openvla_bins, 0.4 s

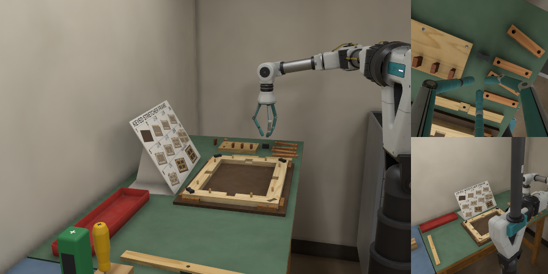R 286 -14 1752, 3 97 25, 91 8 -41, 22, tips 0 -18 200, 15 9 200, -15 8 199. Base. Camera 556, -2 -96 -27

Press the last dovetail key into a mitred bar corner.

126 143 158 128 112 125 33 128 128 128 128 128 128 128 128 128 128 128 128
